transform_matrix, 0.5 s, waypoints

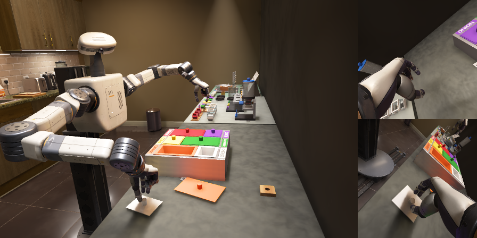R 437 -424 833, 0 0 -100, -1 100 0, 32, tips 15 24 124, 24 70 125, 6 70 125, -10 40 66, -22 39 60. L 521 359 993, 0 0 -100, -100 1 0, 29, tips 11 -14 124, 21 -72 125, 6 -44 74, -9 -40 66, -22 -39 60. Base. Camera 760 -1043 1282, -26 92 -27, 96 26 -6
right matrix: -1.000 -0.012 0.001 0.437 -0.012 1.000 -0.001 -0.424 -0.001 -0.001 -1.000 0.833; gripper: 0.032; thumb: 0.015 0.024 0.124; index: 0.024 0.070 0.125; middle: 0.006 0.070 0.125; ring: -0.010 0.040 0.066; little: -0.022 0.039 0.060
left matrix: -0.007 -1.000 0.005 0.521 -1.000 0.007 -0.002 0.359 0.002 -0.005 -1.000 0.993; gripper: 0.029; thumb: 0.011 -0.014 0.124; index: 0.021 -0.072 0.125; middle: 0.006 -0.044 0.074; ring: -0.009 -0.040 0.066; little: -0.022 -0.039 0.060
base: 0.000 0.000 0.000

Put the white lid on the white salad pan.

right matrix: -1.000 -0.012 0.001 0.438 -0.012 1.000 -0.001 -0.423 -0.001 -0.001 -1.000 0.810; gripper: 0.015; thumb: 0.015 0.031 0.124; index: 0.024 0.060 0.125; middle: 0.006 0.061 0.125; little: -0.021 0.039 0.060
left matrix: -0.007 -1.000 0.004 0.521 -1.000 0.007 -0.002 0.359 0.002 -0.004 -1.000 0.993; thumb: 0.011 -0.015 0.124; index: 0.021 -0.073 0.125; little: -0.021 -0.039 0.060
